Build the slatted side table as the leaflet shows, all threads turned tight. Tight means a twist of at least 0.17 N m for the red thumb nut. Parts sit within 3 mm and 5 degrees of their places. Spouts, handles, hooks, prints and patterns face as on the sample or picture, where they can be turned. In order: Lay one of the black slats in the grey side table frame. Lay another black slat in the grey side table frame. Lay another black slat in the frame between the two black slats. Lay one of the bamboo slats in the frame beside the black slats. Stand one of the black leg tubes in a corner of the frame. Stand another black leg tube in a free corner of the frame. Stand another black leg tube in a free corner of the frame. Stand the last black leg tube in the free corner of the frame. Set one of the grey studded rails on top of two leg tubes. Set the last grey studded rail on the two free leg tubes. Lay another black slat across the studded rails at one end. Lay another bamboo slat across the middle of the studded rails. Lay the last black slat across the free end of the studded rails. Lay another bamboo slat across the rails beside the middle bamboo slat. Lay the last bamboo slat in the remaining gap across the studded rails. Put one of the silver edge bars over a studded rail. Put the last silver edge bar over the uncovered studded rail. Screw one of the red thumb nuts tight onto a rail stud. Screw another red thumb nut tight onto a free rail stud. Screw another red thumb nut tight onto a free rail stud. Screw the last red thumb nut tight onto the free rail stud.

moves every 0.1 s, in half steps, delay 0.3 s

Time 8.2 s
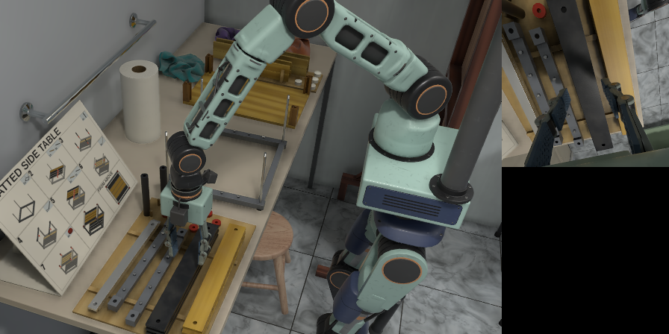C539 R481735465500600500595500468058e531594481

R500534500
R500530500
R500518500
R500508500
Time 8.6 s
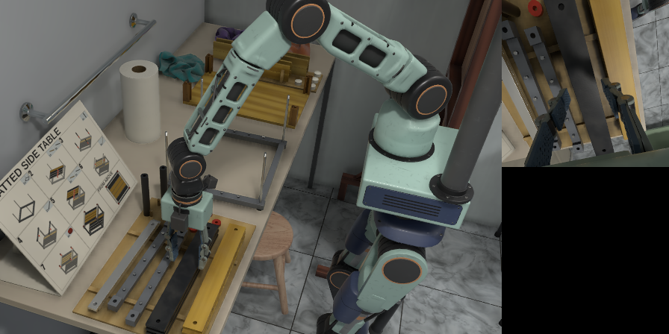C539 R481739465500600501595500468057e529596481

R500502500
hold
hold
R500500500498500501481
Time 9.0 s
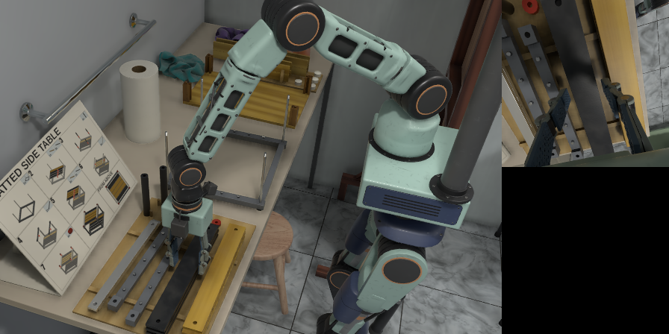C539 R481743465500600500595500468058e527599480

hold
hold
hold
hold
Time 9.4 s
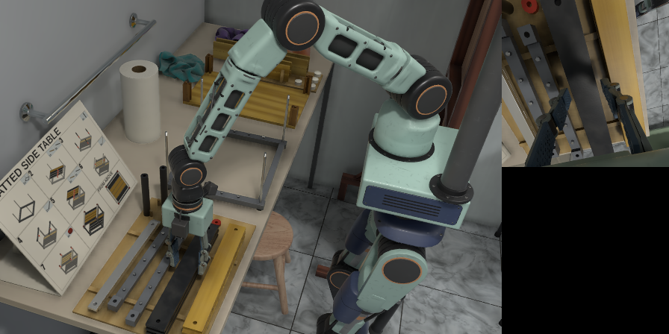C539 R481743465500600500595500468051e527599480

hold
R500500500500500500493
R500500500500500500504
hold
